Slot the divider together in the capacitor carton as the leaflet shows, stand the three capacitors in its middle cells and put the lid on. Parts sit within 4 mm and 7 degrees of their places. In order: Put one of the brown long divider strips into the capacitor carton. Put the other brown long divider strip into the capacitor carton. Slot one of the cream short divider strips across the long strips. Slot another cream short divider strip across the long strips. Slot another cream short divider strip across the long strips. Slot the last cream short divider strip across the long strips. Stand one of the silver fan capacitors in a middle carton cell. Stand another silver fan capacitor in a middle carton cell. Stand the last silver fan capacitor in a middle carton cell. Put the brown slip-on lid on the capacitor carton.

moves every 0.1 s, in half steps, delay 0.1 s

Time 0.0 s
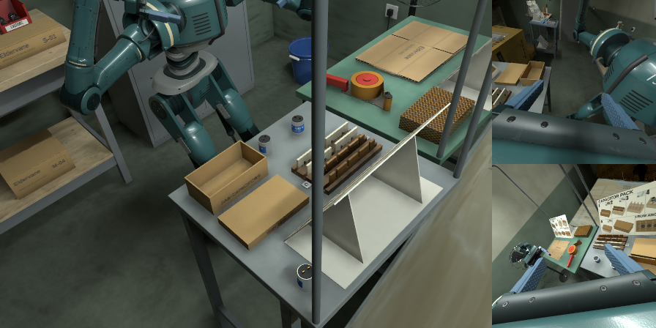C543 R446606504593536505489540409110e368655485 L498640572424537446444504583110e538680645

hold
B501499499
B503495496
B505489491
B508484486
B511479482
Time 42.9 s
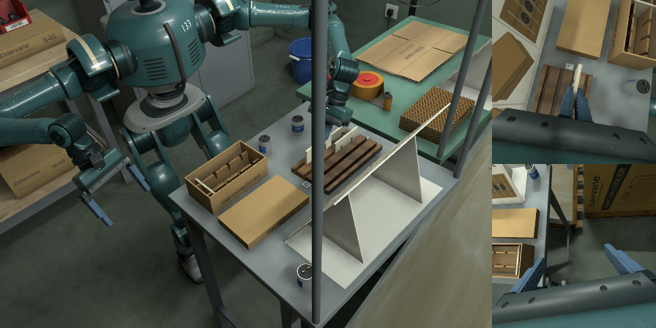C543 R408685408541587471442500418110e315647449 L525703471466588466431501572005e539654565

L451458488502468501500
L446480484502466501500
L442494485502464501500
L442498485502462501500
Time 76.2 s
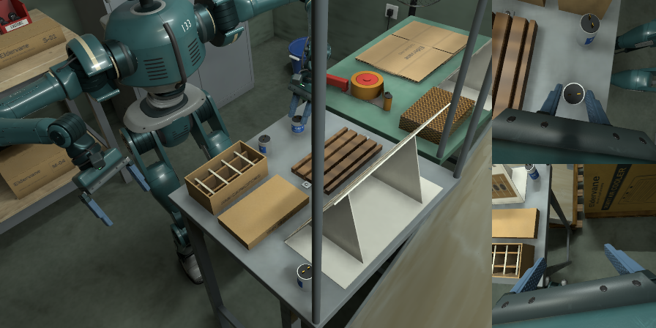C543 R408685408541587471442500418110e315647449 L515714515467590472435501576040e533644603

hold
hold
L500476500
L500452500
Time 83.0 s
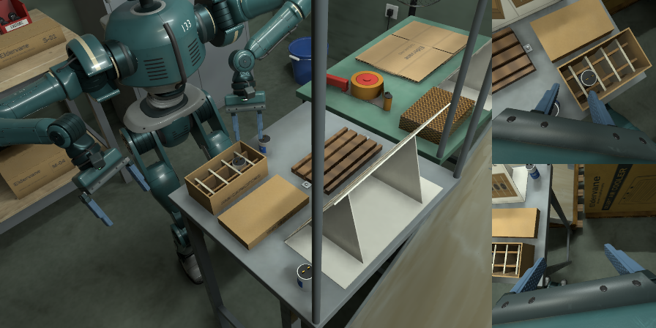C543 R408685408541587472443500418110e315647449 L478700481499590455400500503055e533622549

L524500532500536500500e515502571
L524500532500536500500e509504567
L524498532500536500500e509512567
L522500531500534500500e510526565
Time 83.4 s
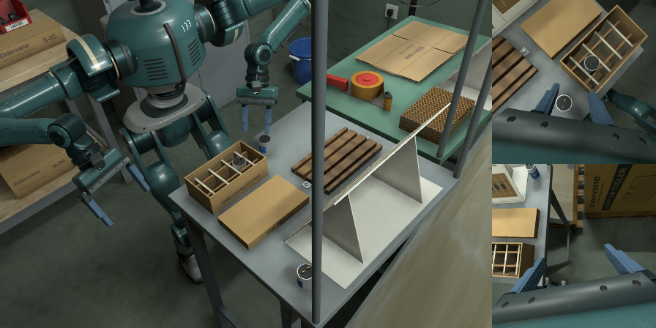C543 R408685408541587472443500418110e315647449 L484700488487589457404500529055e536624564

L518514524500526500500e510536545
L512528516500518500500e507532525
L506526508500510500500e504520507
L501518502
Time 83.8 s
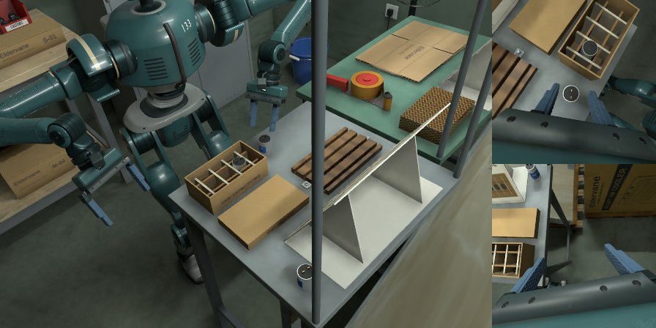C543 R408685408541587472443500418110e315647449 L487703493479589460412501547055e538630574

L500508500
hold
hold
L500500500
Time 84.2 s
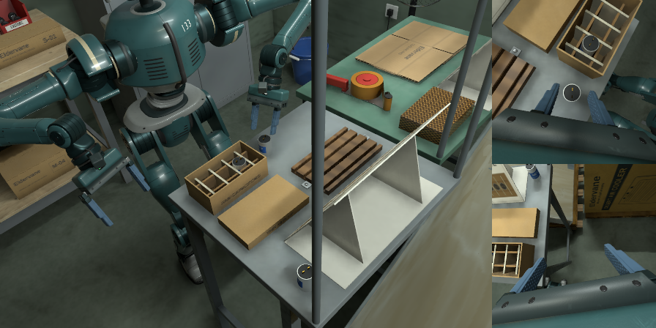C543 R408685408541587472443500418110e315647449 L488705493479589460413501549055e538631574

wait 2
L502516501
L502532501e504524495
L502538501502498501500e506534493
L500534500
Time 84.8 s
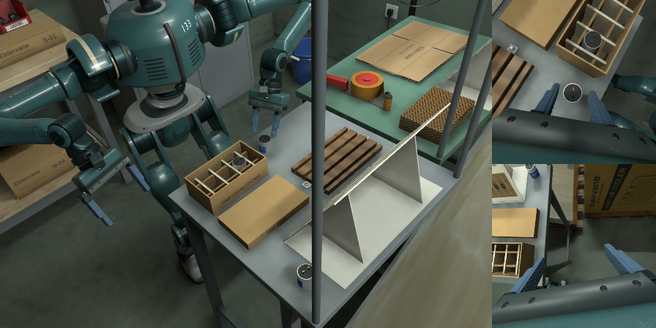C543 R408685408541587472443500418110e315647449 L488710493479589461413500549055e539633574

L499524502
L499516502
hold
hold
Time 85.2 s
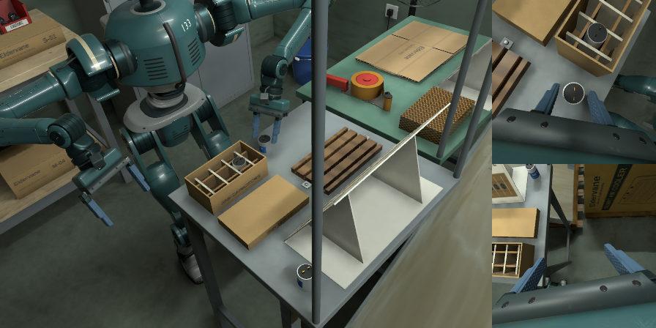C543 R408685408541587472443500418110e315647449 L488714494479590461412500548055e539637573

hold
L500500500500500500460
L500500500500500500460
L500500500500500500460
L500500500500500500460
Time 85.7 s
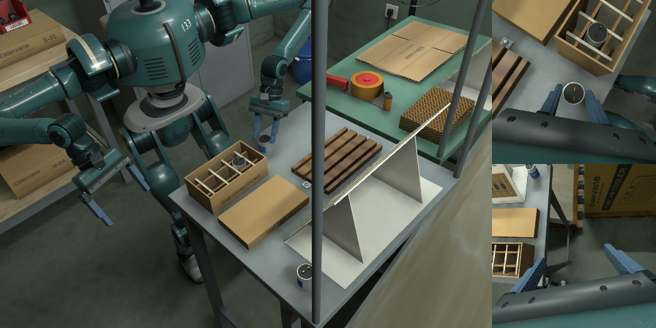C543 R408685408541587472443500418110e315647449 L488714494479590461412500548040e539638573

L500500500500500500490
L500500500500500500490
L500500500500500500490
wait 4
L500478500
L500456500
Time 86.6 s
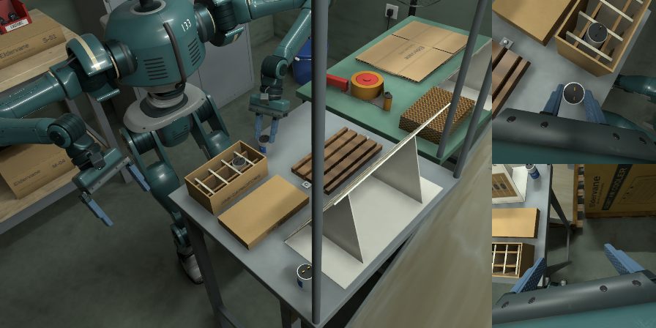C543 R408685408541587472443500418110e315647449 L488714494479590461412500548038e539638573

L497434495500502500500
L491422489500504500500
L478422475500510500500e492458479
L466432461500518500500e491456454
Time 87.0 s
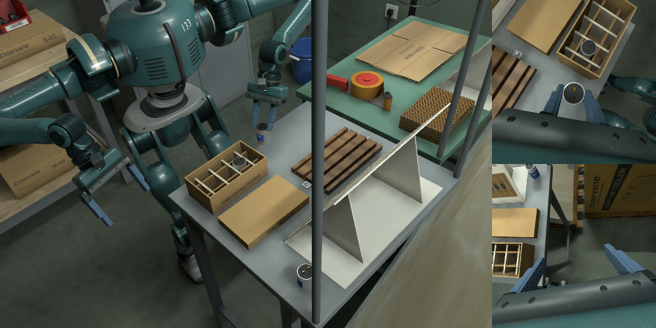C543 R408685408541587472443500418110e315647449 L487699492478590461413500549038e539633575

L452448444500524500500e488462426
L442464433500528500500
L438482428500530500500
L435494423498530501500
